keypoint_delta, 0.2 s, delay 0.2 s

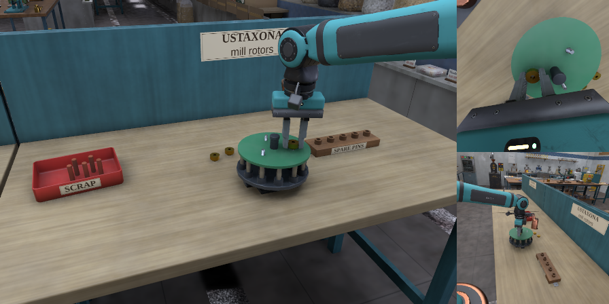R 156 381 746, 0 100 0, -100 0 4, 25. Base. Camera 1294, 0 48 88, 100 0 0

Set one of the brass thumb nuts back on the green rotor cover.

R500502499464500483536501516 B500500500
